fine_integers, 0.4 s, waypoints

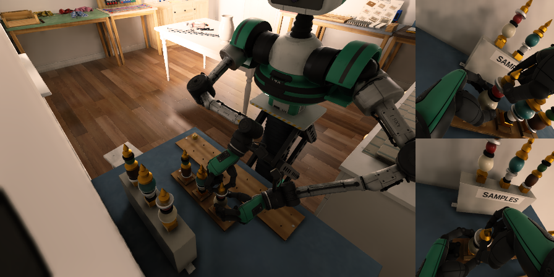R 495 110 129, 14 24 -96, 90 -43 2, 10, tips 16 29 107, 17 64 108, 7 43 67, -9 40 59, -21 40 54. L 496 116 74, 31 -89 -33, -94 -33 1, 39, tips 16 -16 125, 24 -70 126, 7 -70 125, -10 -43 56, -22 -42 51. Base. Camera 797 381 702, -50 -56 -66, -75 66 1
49539,11001,12886,-25255,-16039,-3687,984,1649,2904,10672,1744,6447,10841,671,4329,6698,-939,4008,5935,-2143,4008,5365,49596,11648,7362,17354,-12266,12242,3859,1568,-1644,12460,2369,-6982,12558,665,-7024,12473,-983,-4280,5555,-2185,-4178,5075,0,0,0

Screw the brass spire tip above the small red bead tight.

49482,10945,12914,-23783,-17968,-3464,1944,1637,2002,10591,1656,7209,10750,670,4337,6949,-941,4016,6169,-2122,4012,5414,49537,11614,7408,17361,-12283,12251,2368,1770,-4820,11649,2195,-5629,12216,597,-5396,11851,-999,-4261,5566,-2149,-4177,5078,12,4,-2
